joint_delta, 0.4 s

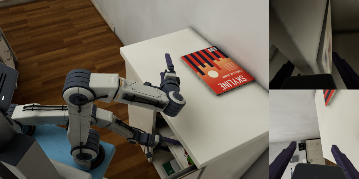R joints 68 2 114 82 83 -16, 628 -403 947, 93 33 -18, -22 8 -97, 80. L joints -67 83 59 -18 -38 101, 540 -539 486, 20 -94 -26, 5 -26 97, 80. Torso joints 355. Camera -51 -530 1540, 63 25 -73, 35 -94 -2

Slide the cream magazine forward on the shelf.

R503542564511662299500 L499516464495519508501
